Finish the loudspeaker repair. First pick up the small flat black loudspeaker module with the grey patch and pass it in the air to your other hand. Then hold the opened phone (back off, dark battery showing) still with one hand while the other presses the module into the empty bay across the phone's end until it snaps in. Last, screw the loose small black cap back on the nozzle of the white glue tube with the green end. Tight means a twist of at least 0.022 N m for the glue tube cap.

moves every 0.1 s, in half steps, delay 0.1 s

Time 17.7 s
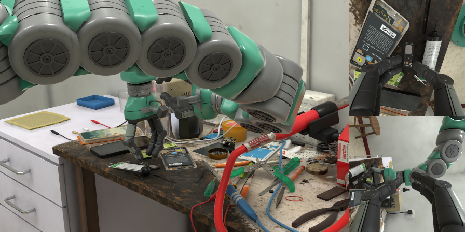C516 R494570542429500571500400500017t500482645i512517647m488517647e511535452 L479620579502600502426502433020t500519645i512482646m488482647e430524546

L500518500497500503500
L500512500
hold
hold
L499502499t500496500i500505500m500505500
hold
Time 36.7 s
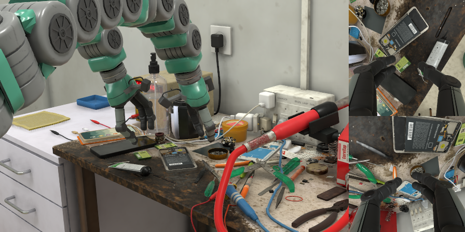C516 R519606577528592527469482593019t500481646i512518646m488518646e473523504 L474607579531594513448529420045t500532645i512470647m488470647e421502532

R541516555515494482500 L485512415510528510500
R531514548513494487500 L487510431507522507500
R523512537508496491500 L493506453504516504500
R514508520506498494500 L496504473503510503500
R507502510
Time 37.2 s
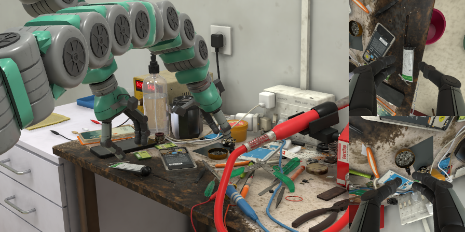C516 R526609588536586536463477590019t500481646i512518646m488518646e475534507 L471609563529595514433531433045t500532645i512470647m488470647e422498520

hold
hold
hold
R509516511504500496500t500499500 L504506504494498506500
R517532520508500491500 L510516507490498513500
R517536520507500493500 L517524508487500516500
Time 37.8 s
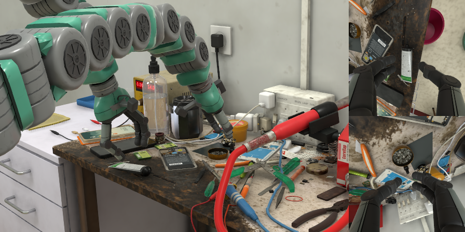C516 R528611590538584539462476589020t500481646i512518646m488518646e475538508 L472610563526596512432527432045t500532645i512470647m488470647e425500521

R513532515 L516532507483500520500
R511526511499500499500 L514532508483500520500
R509526508496500501500 L513530507487500516500
R509528508 L507528504492500511500
R507524507497500503500 L503526503494500509500
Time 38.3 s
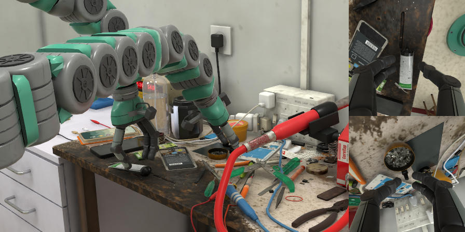C516 R531619594539583539462476590020t500480646i512518646m488518646e478551511 L476618565509600500429507430045t500532645i512470647m488470647e430513532

R503514503 L499526501493500507500
L501520501494500506500
L501512501
hold
Rt500498501
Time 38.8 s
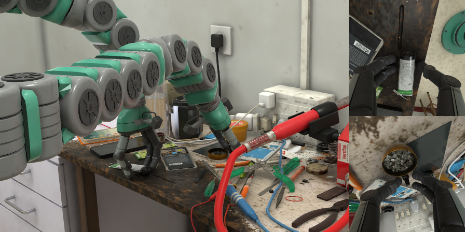C516 R532621594539584538462477590019t500482645i512518646m488518646e478555511 L476623565504600496429500430045t500532645i512470647m488470646e432517536

Rt500503500i500496500m500496500 Lt500495500i500505500m500504500
hold
R500502500500500500500t500504500i500496500m500495500 Lt500495500i500505500
Rt500503501i500495500m500495500 Lt500495500i500505500m500504500
Rt500503501m500495500 Lt500495500i500505500m500504500
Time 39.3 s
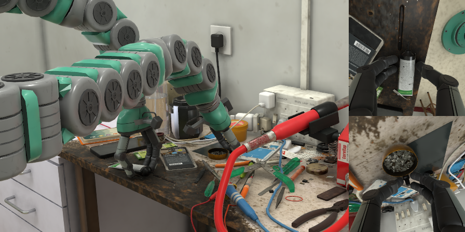C516 R532622594539584538462477590010t500486645i512513646m488513646e478555511 L476623565504600496429500430035t500526645i512475647m488472646e432517536

Rt500504500i500495500m500495500 Lt500495500i500505500m500504500
Rt500505500i500495500m500495500 Lt500495500i500505500m500504501
Rt500499500i500499500m500495500 Lt500500499i500500499m500504501
Rt500501500i500499500m500499500 Lt500500499i500500499m500505500
Rt500504498i500496498m500499499 Lm500505500
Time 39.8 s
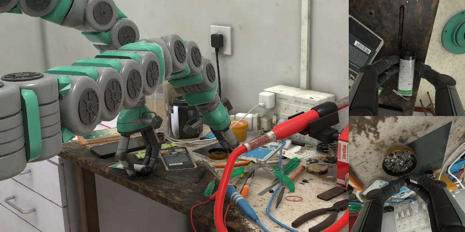C516 R532622594539584538462477590003t500488646i512510647m488506647e478555511 L476623565504600496429501430030t500524645i512478646m488476647e432517536

Rt500508497i500494498m500497498 Lm500505500
Rt500509496i500493497m500496497 Lm500501500
Rt500507497m500496498 Lt500495499i500504499m500504499
Ri500491496 Lt500490497i500507498m500508498
Rt500505498i500492497m500500501 Lt500487496i500509497m500511497
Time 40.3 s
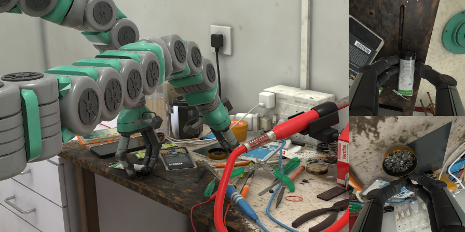C516 R532622594539584538462477590000t500491645i512510647m488503644e478555511 L476623565504600497429501430028t500523645i512478646m488477646e432517536

Rt500504498i500493497m500501501
Rt500504499 Li500510497m500511497
hold
Li500509498
hold
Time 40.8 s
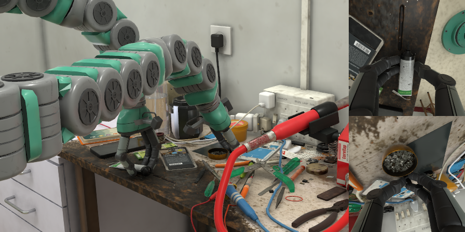C516 R532622594539584538462477590000t500491645i512510647m488504645e478555511 L476623565504600496429501430025t500521645i512480646m488479646e432517536

hold
L501500493494500497500
L507494487490500493500
L510488487489500492500
L508480491490500490500
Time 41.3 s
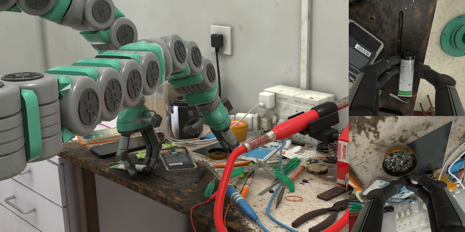C516 R532622594539584538462477590000t500491645i512510647m488504645e478555511 L477622563508599491429500430025t500522645i512480646m488479646e430516537

L506462497486500486500
L500448503484500482500
L492446511486500477500
L485452518486500472500
L480464523488500469500
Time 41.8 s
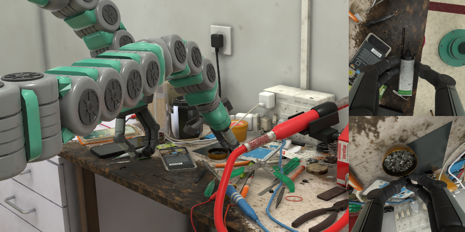C516 R532622594539584538462477590000t500491645i512510647m488504645e478555511 L476609565527594479429504429025t500522645i512480646m488479646e420507544

R500498500e503500497 L480470526491498466500
R497482494503500497500e506468486 L478472528491498466500e435490537
R490464487507500496500e500428477 L479470530493500468500e432496540
R486456477506500497500e489406475 L478474528493498468500e430500546
R483458466504500499500e483408475 L479476524493498468500
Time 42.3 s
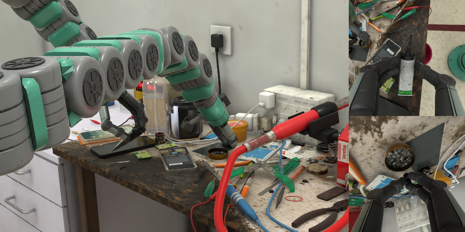C516 R531615592541582541462475589000t500491645i512510647m488504645e477542507 L471601572555579473434521428025t500522645i512480646m488479646e402504555

R473464456t500505498i500492497 L480476523494500469500
R464468448t500506497m500499499 L483478523494500472500
R454472444t500507497i500491497m500498499e460428466 L483480523493498473500
R442488437497500503500 L480478523493498470500
R430504431494500503500i500490496 L482478524494500472500
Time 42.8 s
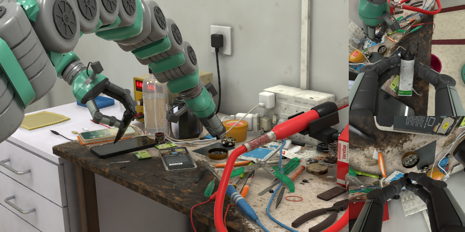C516 R520608577541581542462474589000t500491645i512510647m488503645e467520498 L467594578575558469443534425025t500522645i512480646m488479646e384509566

R423508433494500503500 L487482518494500477500
R425510434493500504500 L492488511496500482500
R426514438 L493494507497500489500
R436518451496500504500 L496498504
R459532471 L497500503500500497500
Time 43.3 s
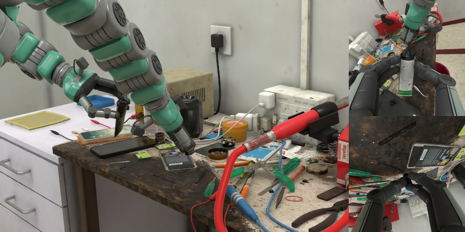C516 R501611559540583539462476589000t500491645i512510647m488503645e449510493 L464591581583546467448539424025t500522645i512480646m488479646e377514570

R479542487t500505498m500500501
R491544497t500504498i500492497m500501501
R497536500 L501500499
R499524501
R499514501 L500500500
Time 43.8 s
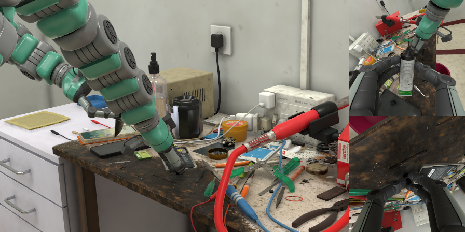C516 R498621557539584538462477590000t500491645i512510647m488504645e447517494 L464591581583545468449540424025t500522645i512480646m488479646e377514571

hold
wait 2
Rt500503499i500495498
Rt500501500i500499500
Rt500499500i500501500m500501500
Rt500498500i500501500m500502500
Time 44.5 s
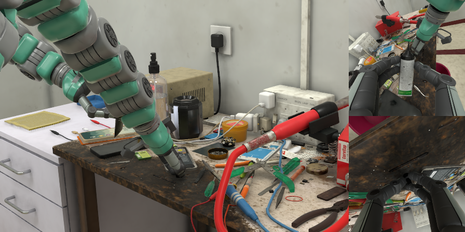C516 R498622557539584538462477590000t500490645i512511647m488504645e447517495 L464591582583545468448540424025t500522645i512480646m488479646e377514571

Ri500502499m500503500
Rt500497499i500502499m500504500
Rt500493500i500507500m500511501
Rt500493500i500506500m500511501
Rm500509501 Lt500489496m500508498
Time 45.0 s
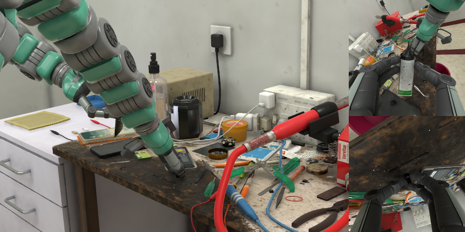C516 R498622557539584538462477590012t500484645i512516647m488512646e447517495 L464591582583545468448540424025t500522645i512480646m488479646e377514571

hold
R500496500497500503500t500498500
R500486497493502507500t500499501
R499476496489502514500
R497472497486502520500
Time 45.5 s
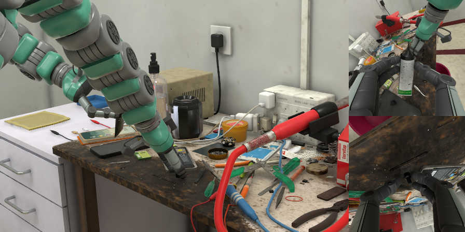C516 R498619557536587535464478591020t500481645i512519647m488518647e451513494 L464591582583545468449540424025t500521645i512480646m488479646e377514571

R497474494482504524500
R500480497480504526500
R501486499482504527500
R501488501483504526500
R501490501486504520500
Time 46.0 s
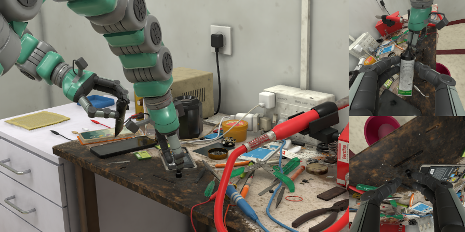C516 R497614556513598517472487595020t500481646i512519647m488518647e465510496 L464591582583545468449540424025t500521645i512480646m488479646e377514571

R501494501490502513500
R500496500494500509500
hold
hold
hold
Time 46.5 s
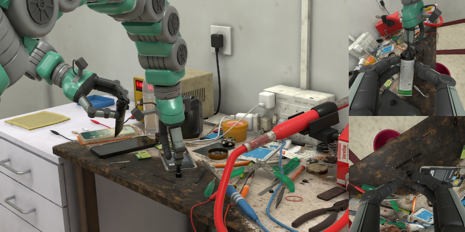C516 R497613556506599512473490596020t500481646i512519647m488518647e468512497 L464591582583545468449540424025t500521645i512480646m488479646e377514571

R504508510494500503500
R507516516489500506500
R506522514487500507500
R503526508490500507500
R503524506493500504500
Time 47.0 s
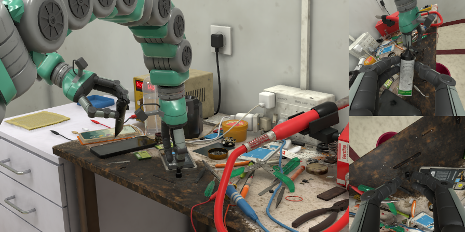C516 R498616558502600505473496596020t500481646i512519647m488518647e472521503 L464591582583545468449540424025t500521645i512480646m488479646e377514571

R500528500494500503500
R501524501496500501500
R501520501
R500514500499500501500
hold
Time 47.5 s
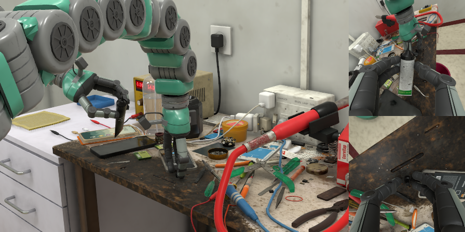C516 R498622558500600501473500596020t500481646i512519647m488518647e474528505 L464591582583545468448540424025t500521645i512480646m488479646e377514571

hold
Rt500503500i500497500m500497500
Rt500506500i500495500m500495500
Ri500495500m500495500
Rt500506500i500495500m500495500
Rt500506500i500495500m500495500
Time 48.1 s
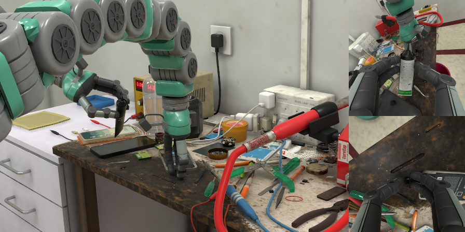C516 R498622558500600500474500596011t500486646i512514647m488514647e474528505 L464591582583545468448540424025t500521645i512480646m488479646e377514571

Rt500506500i500495500m500495500
Rt500506500i500495500m500495500
Rt500501500i500495500m500499500
Rt500500499i500495500
Rt500505498i500499499m500496498
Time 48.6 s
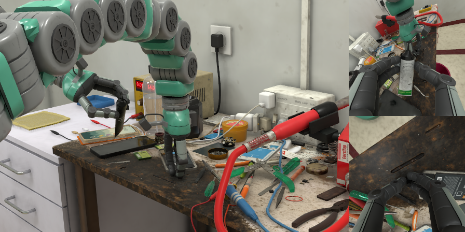C516 R498622558500600500474500596001t500490646i512507647m488510647e474528505 L464591582583545468448540424025t500521645i512480646m488479646e377514571

Rt500509496i500498498m500493497
Rt500511496i500497498m500491497
Ri500496498
hold
hold
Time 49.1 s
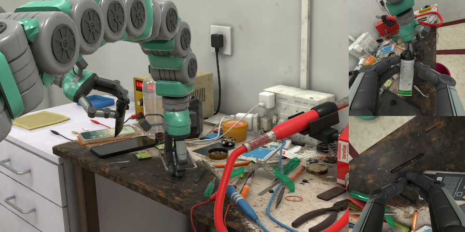C516 R498623558500600500474500596000t500493645i512506645m488510647e474528505 L464591582583545468448540424025t500521645i512480646m488479646e377514571

R499478496506500497500i500498499
R497454492510500496500
R501436487513498496500m500489495
R508430477514492497500
R518420467518486498500
